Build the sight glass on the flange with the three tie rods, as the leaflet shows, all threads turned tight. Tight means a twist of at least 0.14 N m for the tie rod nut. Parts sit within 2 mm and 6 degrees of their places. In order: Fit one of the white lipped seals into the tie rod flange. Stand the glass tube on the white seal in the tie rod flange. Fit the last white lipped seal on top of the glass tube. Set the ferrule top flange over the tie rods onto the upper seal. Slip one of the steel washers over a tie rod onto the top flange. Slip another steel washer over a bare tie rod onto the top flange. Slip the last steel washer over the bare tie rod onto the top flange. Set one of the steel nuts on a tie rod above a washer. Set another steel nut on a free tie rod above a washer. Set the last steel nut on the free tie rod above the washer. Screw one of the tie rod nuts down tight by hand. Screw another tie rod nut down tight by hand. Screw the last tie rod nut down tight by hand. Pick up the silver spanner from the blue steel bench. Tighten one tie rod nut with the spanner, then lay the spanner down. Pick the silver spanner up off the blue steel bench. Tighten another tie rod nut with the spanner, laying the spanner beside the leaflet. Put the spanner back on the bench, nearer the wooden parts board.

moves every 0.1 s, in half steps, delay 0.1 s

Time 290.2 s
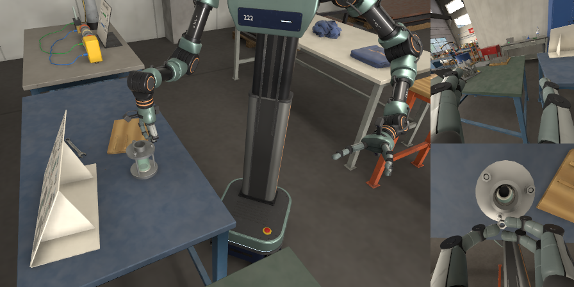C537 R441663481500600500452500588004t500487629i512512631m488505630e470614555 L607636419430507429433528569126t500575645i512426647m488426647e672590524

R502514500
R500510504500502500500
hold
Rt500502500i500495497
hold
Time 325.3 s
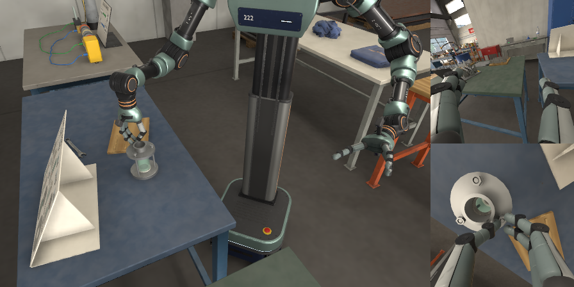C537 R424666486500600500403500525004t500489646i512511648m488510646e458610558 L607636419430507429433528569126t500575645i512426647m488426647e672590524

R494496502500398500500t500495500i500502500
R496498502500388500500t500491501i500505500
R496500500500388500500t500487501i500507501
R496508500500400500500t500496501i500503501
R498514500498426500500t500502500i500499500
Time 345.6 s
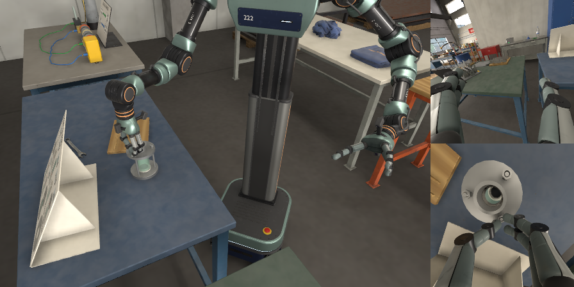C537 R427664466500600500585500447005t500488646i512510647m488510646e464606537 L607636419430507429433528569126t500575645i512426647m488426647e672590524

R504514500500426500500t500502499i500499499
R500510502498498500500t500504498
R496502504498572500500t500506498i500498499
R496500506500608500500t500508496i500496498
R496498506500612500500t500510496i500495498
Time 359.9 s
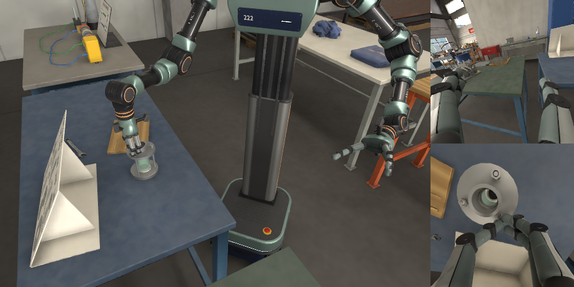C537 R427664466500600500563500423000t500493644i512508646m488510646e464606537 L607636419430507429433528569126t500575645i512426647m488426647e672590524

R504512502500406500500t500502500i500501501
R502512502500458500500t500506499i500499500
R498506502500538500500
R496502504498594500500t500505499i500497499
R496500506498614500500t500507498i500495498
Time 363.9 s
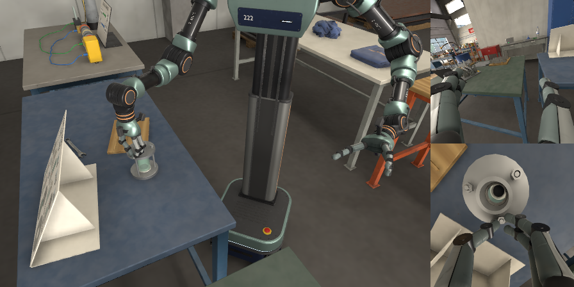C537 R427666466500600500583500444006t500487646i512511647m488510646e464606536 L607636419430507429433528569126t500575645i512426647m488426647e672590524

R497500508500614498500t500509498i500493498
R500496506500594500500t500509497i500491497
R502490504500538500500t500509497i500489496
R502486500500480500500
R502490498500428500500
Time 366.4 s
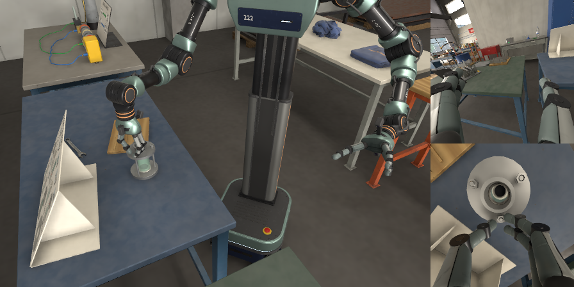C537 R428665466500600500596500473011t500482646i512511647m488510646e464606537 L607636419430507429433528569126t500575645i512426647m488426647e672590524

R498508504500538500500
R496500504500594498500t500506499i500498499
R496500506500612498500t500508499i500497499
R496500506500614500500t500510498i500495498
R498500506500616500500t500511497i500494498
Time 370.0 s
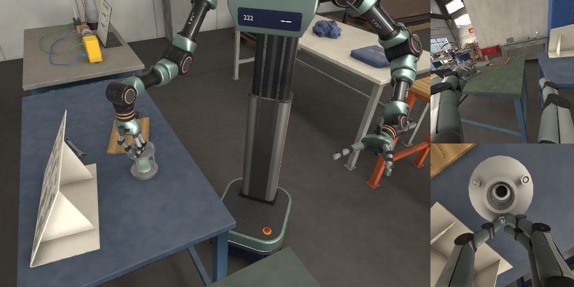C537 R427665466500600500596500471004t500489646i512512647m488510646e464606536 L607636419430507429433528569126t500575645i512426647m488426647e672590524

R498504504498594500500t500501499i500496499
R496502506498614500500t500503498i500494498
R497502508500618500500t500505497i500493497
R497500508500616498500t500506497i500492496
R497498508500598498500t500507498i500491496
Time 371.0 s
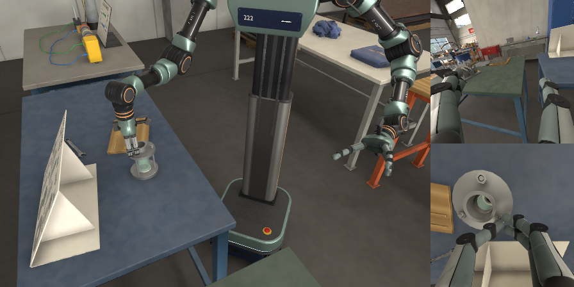C537 R427665466500600500546500411000t500493644i512507646m488510646e464606537 L607636419430507429433528569126t500575645i512426647m488426647e672590524

R504500500500388500500t500489503i500507503
R504508500500400500500t500497500i500502500
R504514500500426500500t500503499i500499499
R500510502498500500500t500505499i500497499
R496502504498570500500t500505499
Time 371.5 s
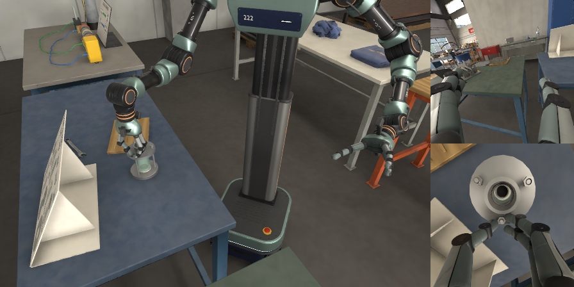C537 R428666466500600500598500482008t500485646i512511647m488510646e464606536 L607636419430507429433528569126t500575645i512426647m488426647e672590524

R496502506500608500500t500507499i500497499
R496502506500616500500t500508498i500495498
R498500506500616500500t500509497i500494498
R499500508500614498500t500509496i500492497
R500494506500572498500t500509496i500490497
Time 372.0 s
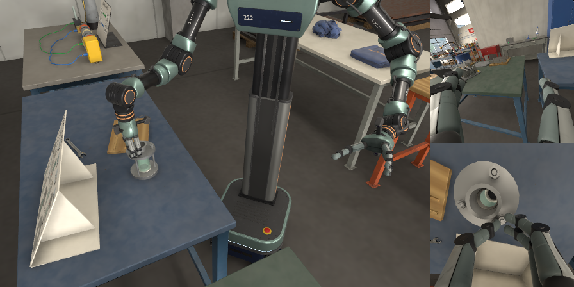C537 R426666466499600500552500414005t500489646i512512647m488510646e464606537 L607636419430507429433528569126t500575645i512426647m488426647e672590524

R500486502500510500500t500509495i500488496
R502486498500452500500
R504494498500412500500t500494502i500501500
R502498500498392500500t500491504i500504501
R502498500498384500500t500489505i500508501
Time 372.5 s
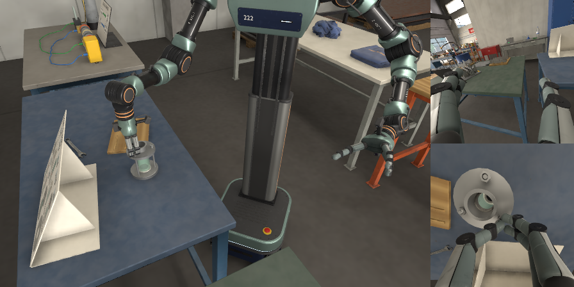C537 R427664466500600500554500416000t500495643i512506646m488510646e464606537 L607636419430507429433528569126t500575645i512426647m488426647e672590524

R504502500500392502500t500497502i500504501
R506512500500406502500t500501500i500501500
R502514502500460500500t500503499i500498500
R498506502500540498500t500504498
R498502504500592500500t500505497i500496499
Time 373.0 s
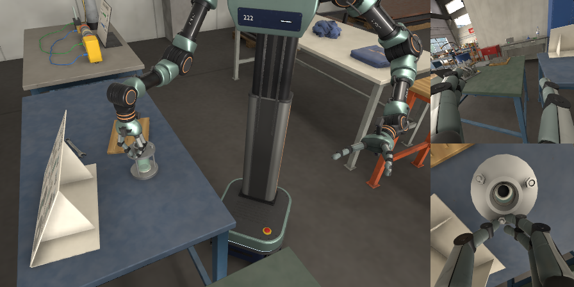C537 R427666466500600500598500481007t500487647i512512647m488510646e464607537 L607636419430507429433528569126t500575645i512426647m488426647e672590524

R498502506500612500500t500507496i500494498
R498502506500618500500t500508496i500493498
R497500508500618498500t500508496i500492497
R500498506498596500500t500509497i500491497
R500490504498544500500i500489496
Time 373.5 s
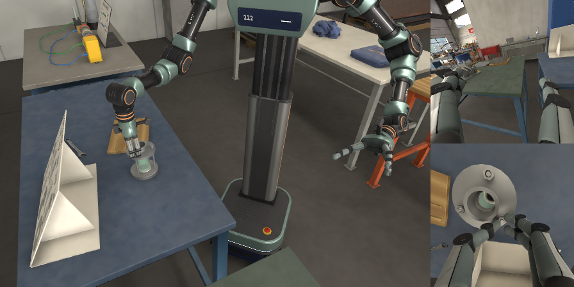C537 R427666466500600500552500414005t500489645i512511647m488510646e464606537 L607636419430507429433528569126t500575645i512426647m488426647e672590524

R502486502500482500500
R502490500500428500500t500497502i500501500
R502494498500398500500t500492503
R502494498500388500500t500487504i500506501
R504494498500392500500t500495502i500503501
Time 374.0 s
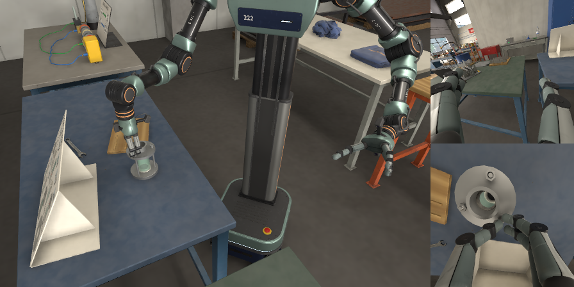C537 R427664466500600500563500422001t500491645i512508646m488510646e464606537 L607636419430507429433528569126t500575645i512426647m488426647e672590524

R502494500500432500500t500501499i500500501
R502496502500474500500t500505499i500498500
R500498502t500504499
hold
hold
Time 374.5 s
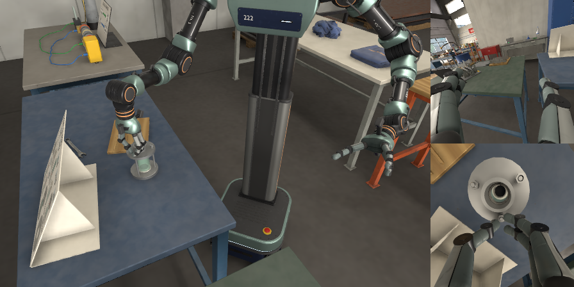C537 R427664466500600500593500463004t500488646i512510647m488510646e464606537 L607636419430507429433528569126t500575645i512426647m488426647e672590524

hold
R502510502500466500500
R502522502500444500500
R500516502500500500500
R498506504500572500500t500501499
R496504506500608500500t500503499i500497499
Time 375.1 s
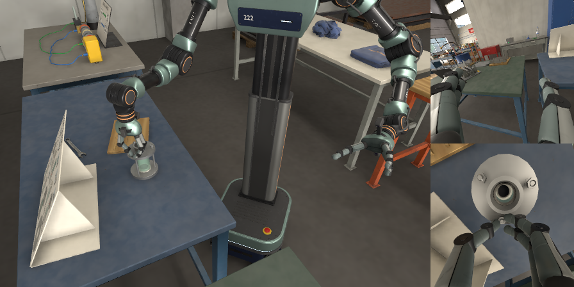C537 R427666466500600500598500479006t500488646i512511647m488510646e464606536 L607636419430507429433528569126t500575645i512426647m488426647e672590524

R496504506500616500500t500505498i500496498
R495502508500618500500t500506498i500495498
R497502508498616500500t500507497i500494497
R500496506498572500500t500507497i500493497
R500488502500514500500
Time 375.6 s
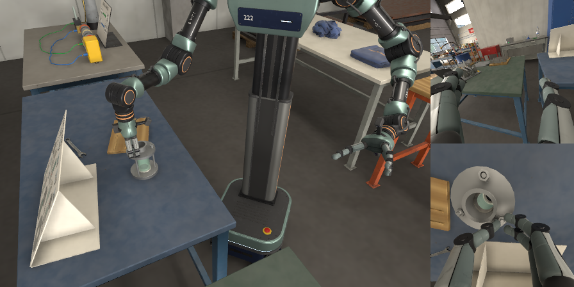C537 R426666467500600500535500406005t500489646i512511647m488510646e464606537 L607636419430507429433528569126t500575645i512426647m488426647e672590524

R502488500500454500500
R502494498500412500500t500496502i500501501
R504498498500392500500t500492504i500503503
R504498500500386500500t500488505i500505504
R504502500500392500500t500496501i500502501
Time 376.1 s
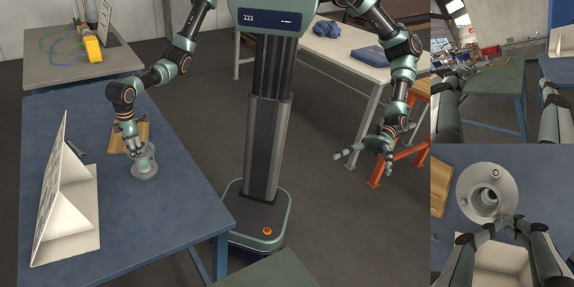C537 R427665466500600500572500430003t500490645i512509646m488510646e464606537 L607636419430507429433528569126t500575645i512426647m488426647e672590524

R504510500500404500500t500502499i500499499
R502512502500458500500t500505498i500498498
R498506504500540500500i500498498
R496504504500594500500t500506498i500496498
R496504506500614500500t500507497i500495497
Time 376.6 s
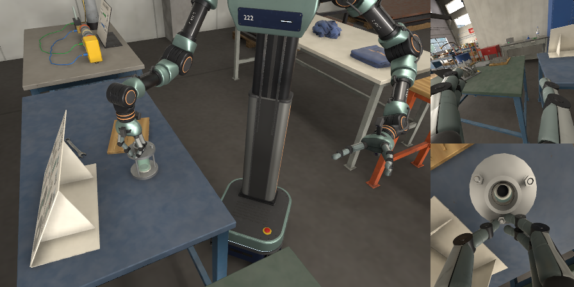C537 R428666466500600500598500479007t500487646i512511647m488510646e464606536 L607636419430507429433528569126t500575645i512426647m488426647e672590524

R495504508500616500500t500509497i500494497
R497502508500618498500t500509497i500492497
R500498506498598498500i500491497
R500492504498540500500i500489497
R502488500500482500500i500487497
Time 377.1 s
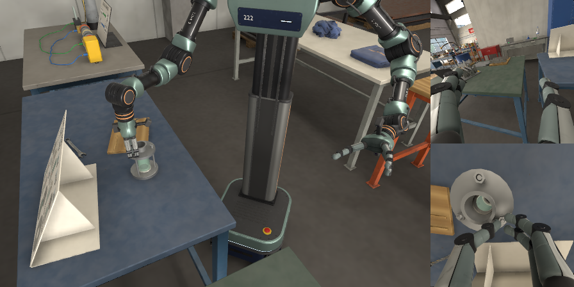C537 R426666467500600500535500406004t500489646i512512647m488510646e464606537 L607636419430507429433528569126t500575645i512426647m488426647e672590524

R504490498500430500500
R504496498500400500500t500493502i500502501
R504498500500388500500t500490502i500505500
R504500500500386500500t500487503i500508500
R504506500500400500500t500494501i500504500
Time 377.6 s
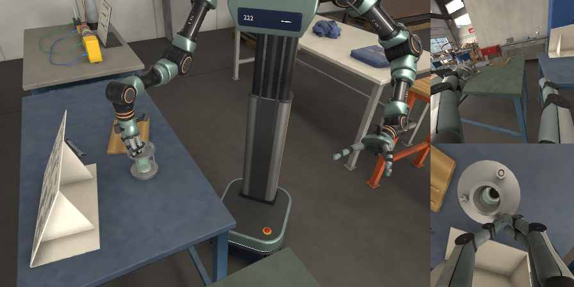C537 R427665466500600500579500438003t500489646i512508647m488510646e464606537 L607636419430507429433528569126t500575645i512426647m488426647e672590524

R502512500500426500500t500502500i500500499
R500510502500498500500t500506499i500498500
R498504504500572500500t500508498i500497500
R496504506500610500500t500510497i500496500
R496504506500616500500t500511497i500494500
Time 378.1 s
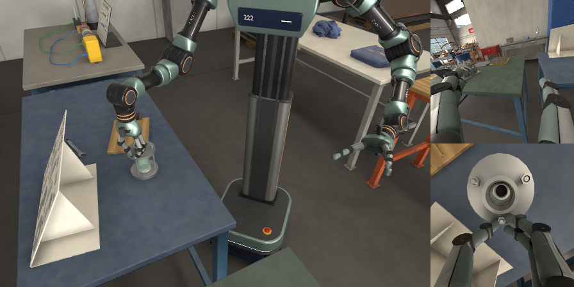C537 R427666466500600500592500462007t500487646i512512647m488510646e464606536 L607636419430507429433528569126t500575645i512426647m488426647e672590524

R497502508500616500500t500512497i500493500
R497502508498614500500t500512496i500492499
R500498504498572498500i500491497
R502492502500512498500t500509496i500489495
R502492498500452500500t500504497i500489494
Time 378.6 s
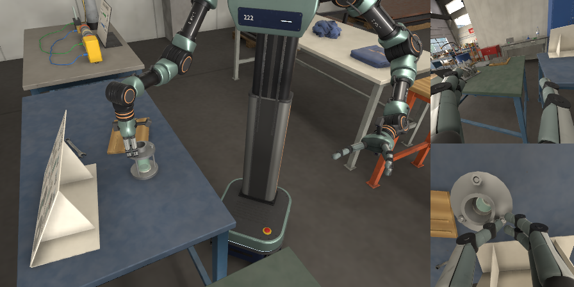C537 R426666467500600500525500403000t500493645i512511649m488510646e463606537 L607636419430507429433528569126t500575645i512426647m488426647e672590524

R504496498500412500500t500498498i500492494
R504496498500390500500t500494499i500494495
R504498500500386500500t500491500i500496496
R504502500500396500500t500492502i500502500
R502510502500408502500t500498502i500507504
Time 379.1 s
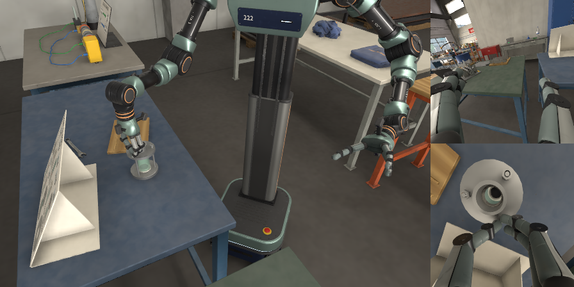C537 R427665466500600500585500448001t500489643i512504643m488510646e464606537 L607636419430507429433528569126t500575645i512426647m488426647e672590524

R500512502498458500500t500502501i500509505
R498510504500536500500t500504500
R496512506500594500500t500503500i500508505
R496512506500614498500i500509505
R494510506500618498500t500501501i500510506
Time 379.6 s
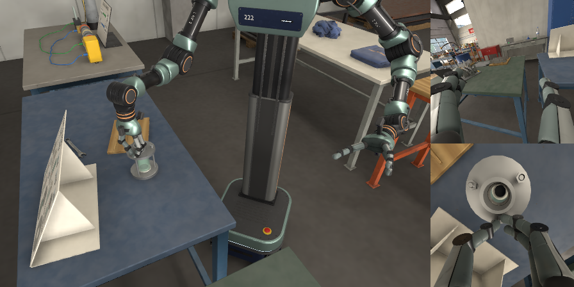C537 R427665466499600500588500453002t500488645i512505643m488510646e464606536 L607636419430507429433528569126t500575645i512426647m488426647e672590524

R495510508500616500500t500502501i500512506
R495508508500600500500i500513506
R498500506500542500500t500502500i500516506
R500496502500482500500i500517506
R502498498500430500500t500500499i500518505
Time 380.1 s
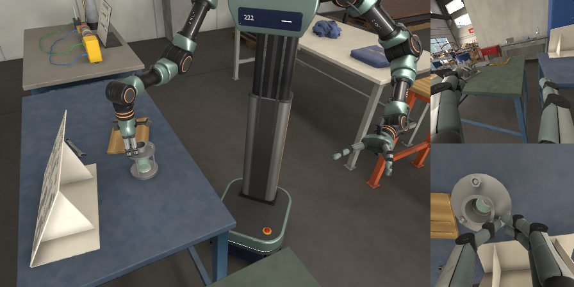C537 R427665467500600500525500403002t500490646i512508645m488510646e463606537 L607636419430507429433528569126t500575645i512426647m488426647e672590524

R502496498500398500500t500499499i500501500
R504494500500390500500t500498499i500492498
R506492500500392500500i500488497
R504494500500430500500t500499500
hold
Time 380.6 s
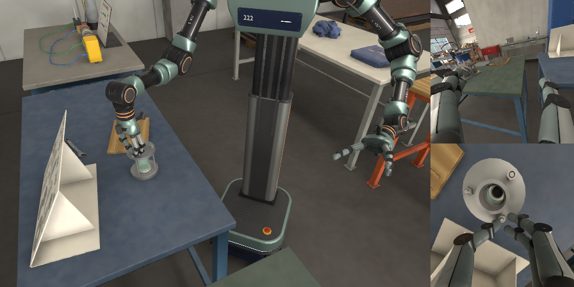C537 R427664466500600500589500453006t500489645i512515648m488510646e464606537 L607636419430507429433528569126t500575645i512426647m488426647e672590524

R500498502500496500500
Rt500501500
hold
hold
R500510502500468500500
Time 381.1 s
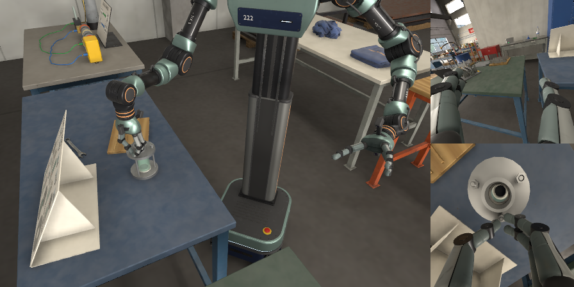C537 R428664466500600500593500464004t500489645i512510647m488510646e464606537 L607636419430507429433528569126t500575645i512426647m488426647e672590524

R500520502500448500500
R498516502500502500500
R498506504500572500500t500500501i500499500
R496506504498606500500i500497499
R496506506498614500500i500496499
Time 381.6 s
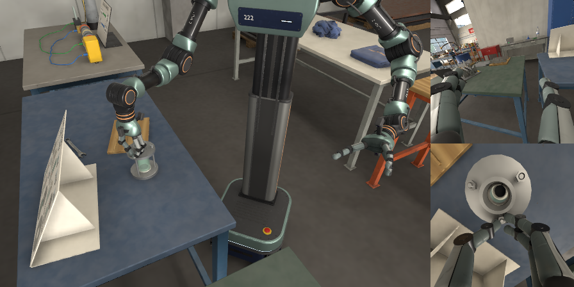C537 R427666466499600500588500452004t500489645i512511647m488510646e464606536 L607636419430507429433528569126t500575645i512426647m488426647e672590524

R495504508500618498500i500495499
R495504508500616498500i500495499
R498498506500574500500t500503500i500495499
R500492504500512500500
R502490502500452500500
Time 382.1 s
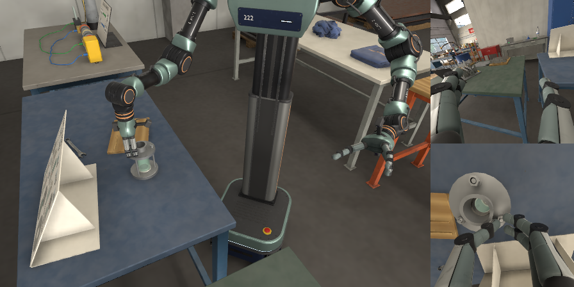C537 R426665466500600500524500403004t500488647i512508647m488510646e464606537 L607636419430507429433528569126t500575645i512426647m488426647e672590524

R502494500500410500500t500501498i500503500
R504496500500392500500t500500497i500504500
R504494500500386500500t500498497i500506500
R504492500500412500500t500499500i500502500
R502494500500456500500i500499500
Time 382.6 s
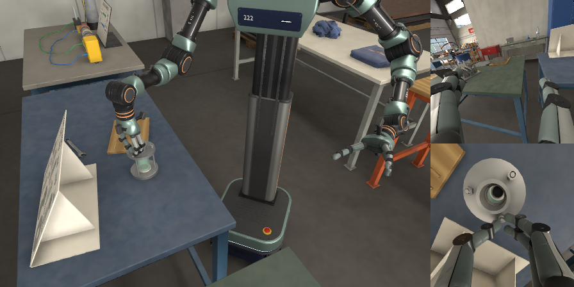C537 R427664466500600500589500453004t500490644i512512647m488510646e464606537 L607636419430507429433528569126t500575645i512426647m488426647e672590524

Rt500500502
Ri500498500
hold
hold
R500484502
R500470502
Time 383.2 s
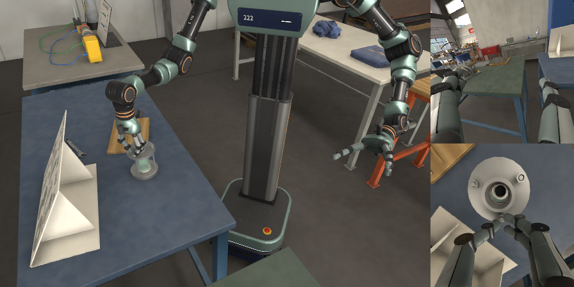C537 R427664466500600500593500464004t500489646i512510646m488510646e464606536 L607636419430507429433528569126t500575645i512426647m488426647e672590524

R500476504
R500490504
hold
hold
B500500501
B498497506
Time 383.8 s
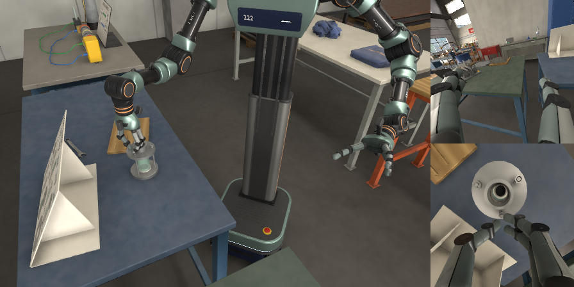C537 R427660466500600500593500463004t500489646i512510646m488510646e463606537 L607636419430507429433528569126t500575645i512426647m488426647e672590524

B496492517
B492486529
B489480540
B487475550
B485471560
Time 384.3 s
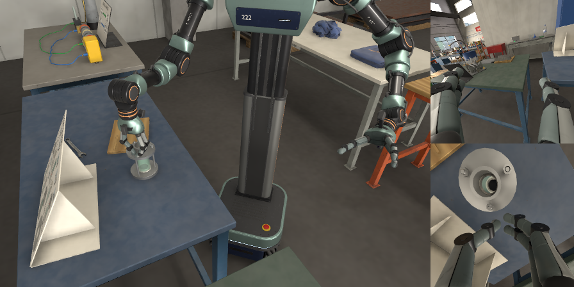C537 R433660459500600500596500473004t500489646i512510646m488510646e462606534 L616637430437507423427528562126t500575645i512426647m488426647e671590538

B484467568
B483464573
R498500500 B482463575
B481463577
B481462579
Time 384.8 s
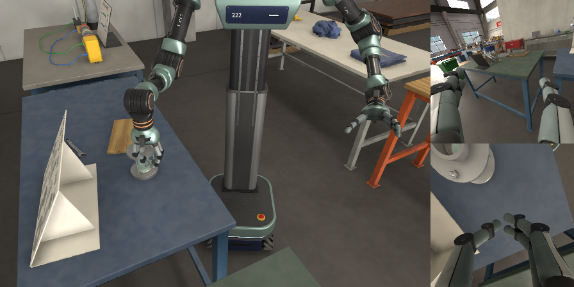C537 R447660445500600500600500496004t500489646i512510646m488510646e458606524 L632636459456507410415528544126t500575645i512426647m488426647e659590580

B483463575
B483465572
B484468566
B486473556
B488477549
